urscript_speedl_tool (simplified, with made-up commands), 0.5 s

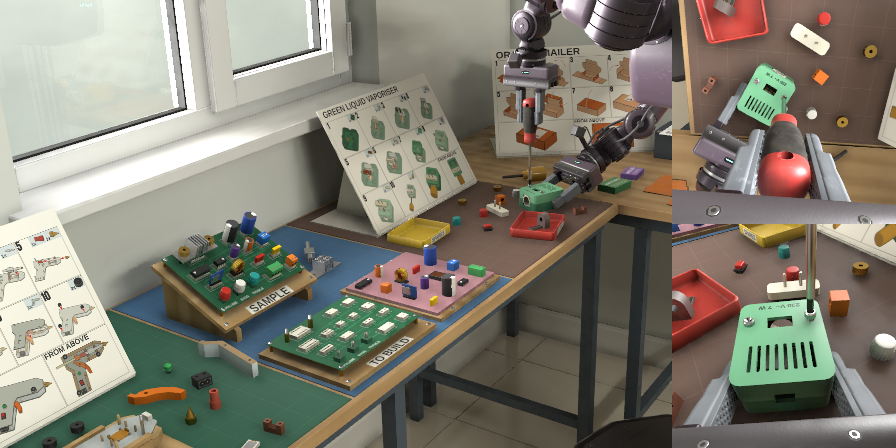R 441 721 1983, -81 45 -38, -42 1 91, 66. L 401 530 1991, 0 100 0, -77 0 63, 31. Base. Camera 1478, -2 36 93, 100 6 0

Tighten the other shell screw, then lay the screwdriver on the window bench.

right: speedl(in_tool([0.000, 0.000, 0.000, 0.00, 0.00, 0.00]), a=5)
right: rq_move(126)
left: speedl(in_tool([0.000, 0.005, 0.000, 0.00, -0.01, 2.08]), a=5)
left: rq_move(204)
set_base([0.000, 0.000, 0.000])
